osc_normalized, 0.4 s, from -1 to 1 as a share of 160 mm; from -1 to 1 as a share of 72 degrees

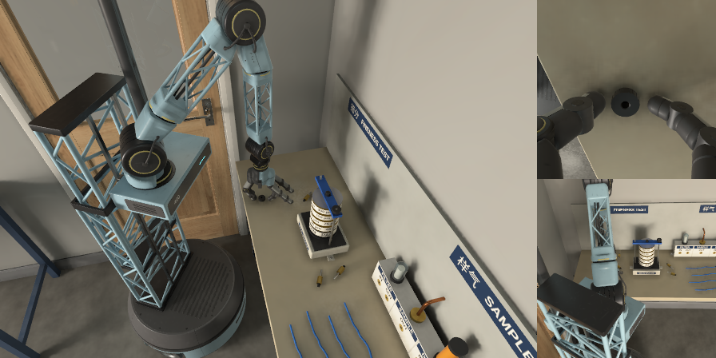R 374 232 23, 0 0 -100, 97 22 0, 45, tips 0 -35 176, 30 125 157, 0 33 178, -30 122 159. Base. Camera 689 -664 1093, -21 67 -71, 96 28 -2

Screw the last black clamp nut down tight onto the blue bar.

[0.000, 0.000, 0.000, 0.000, 0.000, 0.000, 0.74, 0.000, 0.080, 0.000, 0.000, 0.000, 0.000, 0.000, -0.082, 0.006, 0.000, 0.000, 0.000, 0.000, 0.000, 0.000]
